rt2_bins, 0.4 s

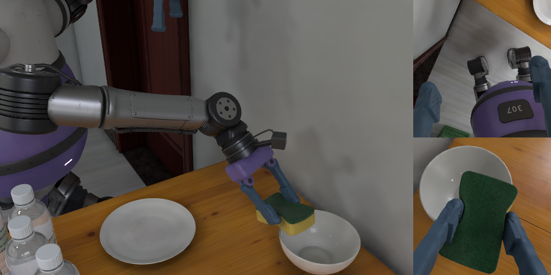R 750 -227 123, 64 -21 -74, -46 -87 -16, 44. L 443 45 380, 0 0 -100, 0 -100 0, 100. Camera 793 -878 654, -24 83 -51, 96 27 -1

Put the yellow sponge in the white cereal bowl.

0 177 129 119 120 122 169 147 128 128 128 128 128 128 0
